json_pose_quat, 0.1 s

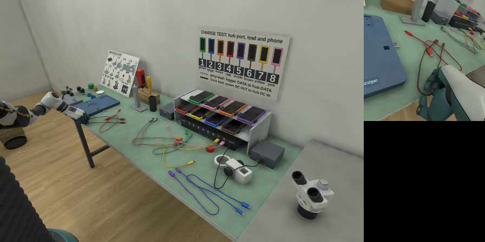R 563 -341 747, 20 -5 -98, -23 -97 0, 5, tips 17 33 106, 18 62 108, 6 44 74, -10 40 66, -21 39 60. Base. Camera -686 -744 1442, 84 -15 -52, -20 -98 -4
{"arm": {"position": [0.563, -0.341, 0.747], "rotation": [0.013, 0.988, -0.117, 0.102], "gripper": 0.005, "thumb": [0.017, 0.033, 0.106], "index": [0.018, 0.062, 0.108], "middle": [0.006, 0.044, 0.074], "ring": [-0.010, 0.040, 0.066], "little": [-0.021, 0.039, 0.060]}, "base": [0.000, 0.000, 0.000]}

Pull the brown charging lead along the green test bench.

{"arm": {"position": [0.562, -0.340, 0.744], "rotation": [0.013, 0.988, -0.115, 0.103], "gripper": 0.006, "thumb": [0.018, 0.032, 0.106]}}
